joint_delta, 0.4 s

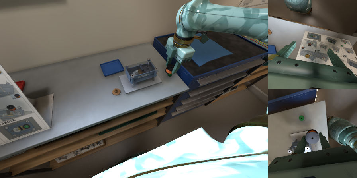R joints 113 69 -99 119 128 -108 -6, 438 -320 945, 1 0 -100, -100 -1 -1, 43. L joints 147 68 -108 115 164 -133 96, 402 336 1106, 0 -1 -100, 1 100 -1, 110. Torso joints 254. Base. Head -21 55. Camera 169 -26 1277, 53 -20 -82, -36 -93 0

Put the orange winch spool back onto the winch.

R548315499355575481543494 L501500500501501500501500 B500500500
